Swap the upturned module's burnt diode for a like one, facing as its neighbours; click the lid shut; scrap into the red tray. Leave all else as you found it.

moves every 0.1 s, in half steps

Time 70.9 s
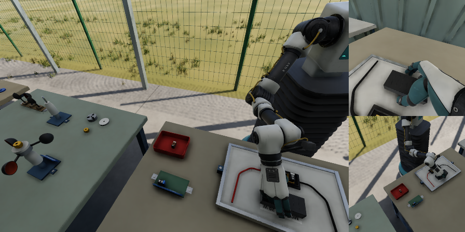C543 R579651301542589482461500408071t515504624i523589625m506590625r490541566l479539560e593626408

hold
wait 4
R501494502
hold
hold
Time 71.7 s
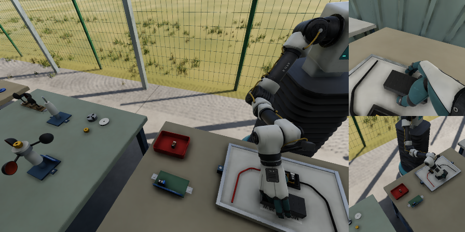C543 R579651301542589482461500408071t515504624i523590625m506590625r490541566l479539560e592626408

hold
Rt500506500i500495500m500495500
hold
Rt500505500i500495500m500495500
Rt500505500i500495500m500495500
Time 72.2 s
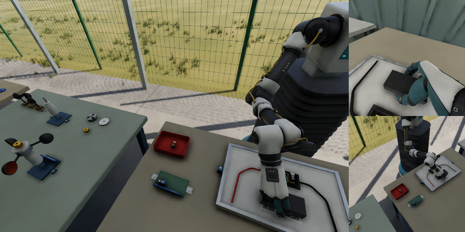C543 R579651301542589482461500408061t515509624i523585625m506585625r490541566l479539560e592626408

Rt500505500i500495500m500495500
Ri500495500m500495500
Rt500499500i500495500m500495500
Rt500505500i500498500m500498500
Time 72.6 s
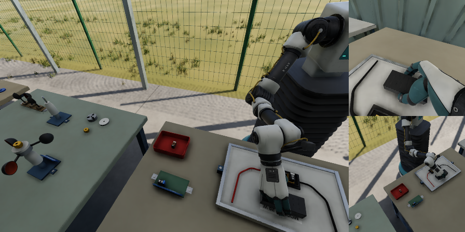C543 R579651301542589482461500408054t515511624i524580626m506580626r490541566l479539560e592626408

Rt501519498i500493499m500493498r500500497l500500498
Rt502531494i499488498m500489497l501500497
Rt502532493i499485498m500486496r500500497
Rt502533492i499483497m499483496r500500497l501501497
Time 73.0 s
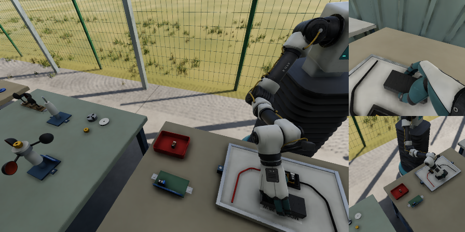C543 R579651301542589482461500408050t515514624i524580625m507580625r490541564l479539558e592626408

Rr500500497
Ri498483497r500500497l500500498
Rr500500497l500500498
hold
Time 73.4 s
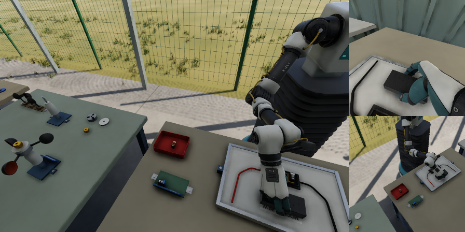C543 R579651301542589482461500408050t515514624i523579625m506579625r490540559l479540554e592626408

Rr500501497l500501498
R503494500
R503492500
R504482502r500501499l500501499
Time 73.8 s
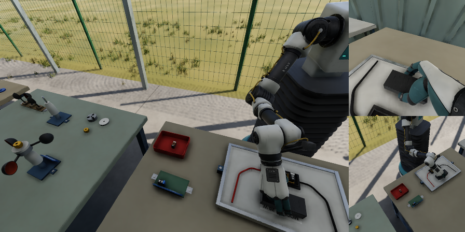C543 R579650301542589482461500408050t515514624i523579625m506579625r490541557l478541552e593626408

R502470503
R502456503
R501452502r499501499
R503460500
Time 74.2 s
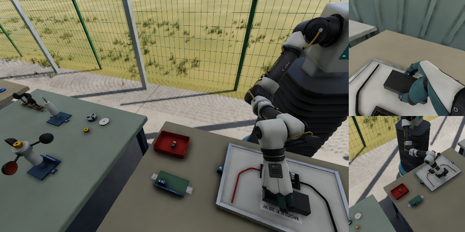C543 R579644301542589482461500408050t515514624i523579625m506579625r490542556l478541551e591624407

R501474502
hold
R501492502
hold
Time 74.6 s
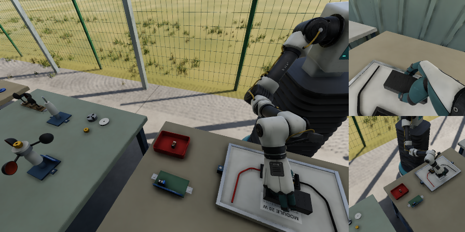C543 R579641301542589482461500408050t515514624i523579625m506579625r490543556l478542551e590623407

hold
hold
R506496508
R509496518
R517498542
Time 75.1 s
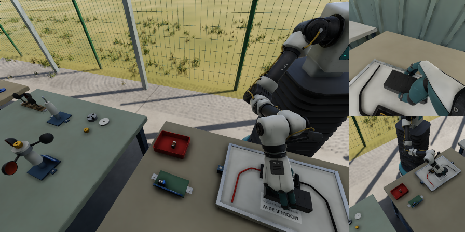C543 R580641303542589482461500408050t515514624i523579625m506579625r490543556l478542551e589624408

R527498565
R537498585
R541498590500498500500
R537502578
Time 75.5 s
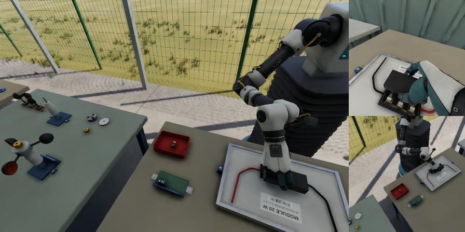C543 R586642319541589482461499408050t515514624i523579625m506579625r490543556l478542551e581622426

R529508558
R517518532
R508526514
R502524503
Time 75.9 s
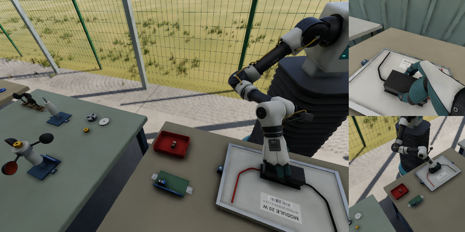C543 R589645325542589482462499408050t515514624i523579625m506579625r490543556l478542551e577619436

R502516499
R502508496
R505504496
R506502501
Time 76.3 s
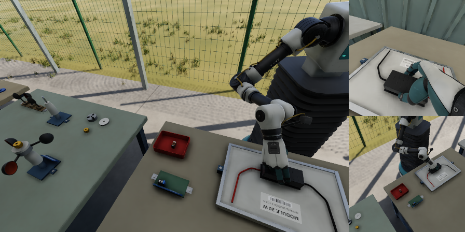C543 R589648324542589482462500408050t515514624i523579625m506579625r490543556l478542551e579622435

R505500506
R500500507
R495498506
R495500504
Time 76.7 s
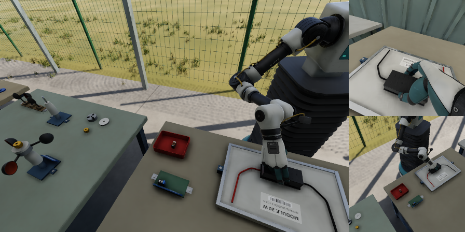C543 R589648325542589482462500408050t515515624i523580625m506580625r490543556l478542551e579621436

R499498498
R502500496
R505500496
R506500501
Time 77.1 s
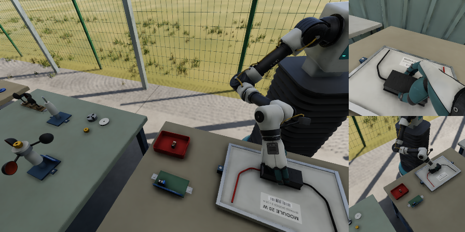C543 R589649324542589482462500408050t515514624i523579625m506579626r490543556l478542551e580622435

R502502503
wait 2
Rt503538489i499480496m500481494
R504506502t504544485i498477495m500478493
R504510502502500499500t504545484i498476495m500477493
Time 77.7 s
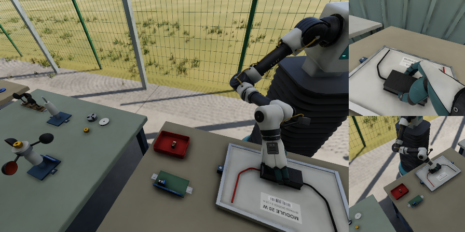C543 R589649325542589482462499408050t516515624i524579625m506579625r490543556l478542551e579622436

R505514504
R505518504504500499500
R507522502
R507526502
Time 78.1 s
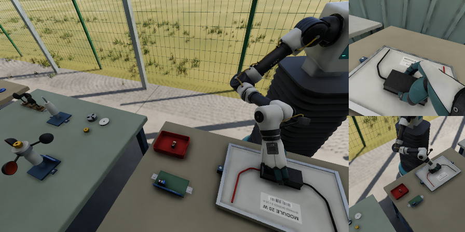C543 R589649325542589482462500408049t516515624i524580625m507580625r490543556l478542551e580623435

R508530504504500499500
R509534506506500498500
R509536506
R510542507509500498500
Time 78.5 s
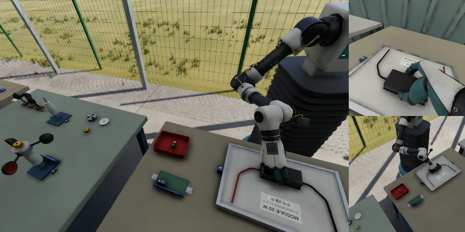C543 R589650325542589482462499408049t517516624i524580625m508580625r490543556l478542551e580623435

R512546506
R502500496500500500500
hold
hold
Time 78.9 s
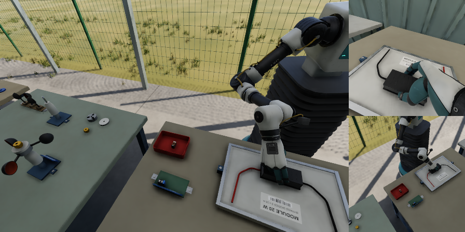C543 R589650325541589482462499407049t516514624i524579625m507579625r490543556l478542551e580622435

hold
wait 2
R503502498t503539489i498481497m499482495
Rt501517497i499492499m499492498
R502502499t500499500i500501500m500501500
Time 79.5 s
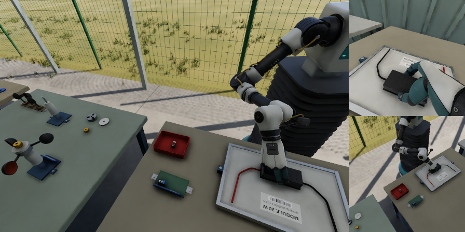C543 R589649324541589482462499407050t516514624i523579625m507579625r490543556l478542551e580622435

R502500499t500498500i500503500m500503500
R503490500t500496500i500505500m501505500
R504474502t500487500i500514500m500514500r500500503l500499502
R502448503500502500500t499477499i500523499m500523500r500499504l501497503
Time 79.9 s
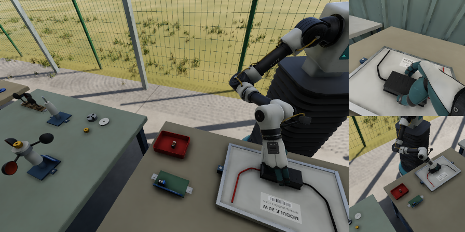C543 R589648324542589482462500407064t516507624i524586626m507586625r490543557l478541552e579621436

R502430506498508497500t499479498i500520499m499521500r500498507l501498505
R500420507493520490500t499489498l501499503
R502424509489534483500t500498499r500501503
R503432510484544479500r500500502l500500502
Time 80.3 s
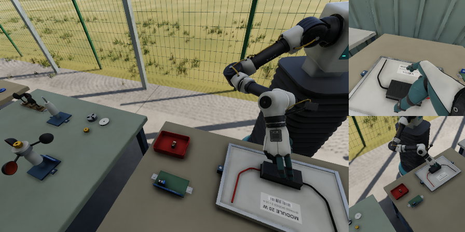C543 R588633325544585472448499415096t515488623i524604625m506607625r490541563l479539556e570610439

R504440509480548477500r500500502
R507444510479550479500r500499502
R508444507477550480500l501500502
R508448507478544481500
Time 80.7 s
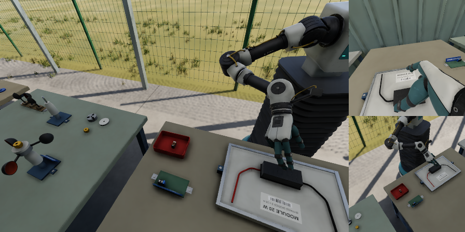C543 R589622326541573446423496437096t515488623i524604625m506607625r490540566l479539559e563597444

R505462504483532488500e510522507
R504478502491518494500e517536502
R504492499496508495500e518540501
hold
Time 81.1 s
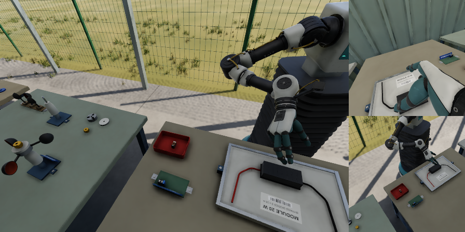C543 R589618327538568437416497446096t515488622i524604625m506607625r490540566l479539560e565602445

hold
hold
hold
hold
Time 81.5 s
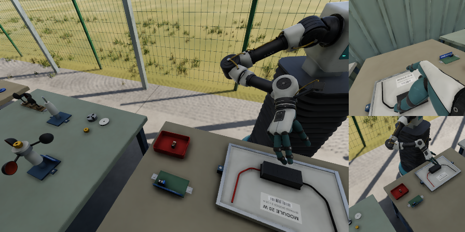C543 R589618327538568437416497446096t515488622i524604625m506607625r490540566l479539560e566602445

hold
hold
hold
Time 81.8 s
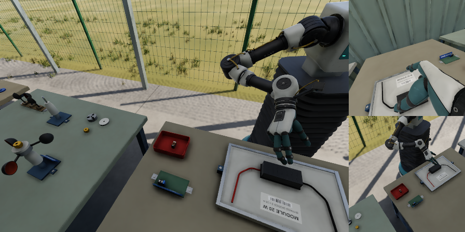C543 R589618327538568437416497446096t515488622i524604625m506607625r490540566l479539560e566602445

hold
hold
hold
hold
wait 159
done
